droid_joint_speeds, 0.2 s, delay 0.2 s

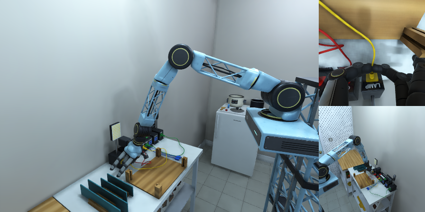R joints -7 65 -3 93 54 0 -119, 839 56 35, 37 -1 -93, 30 95 11, 0, tips 0 -10 157, 30 113 166, 0 7 159, -30 113 167. Torso joints 757. Camera 382 921 710, 27 -92 -28, -96 -29 1

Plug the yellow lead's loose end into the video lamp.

[-0.04, 0.03, -0.08, -0.07, 0.00, 0.08, 0.03, 1.00, 0.000, 0.000, 0.000, 0.000, -0.025, 0.016, 0.000, -0.004, 0.005, 0.000, -0.021, 0.011, 0.000]
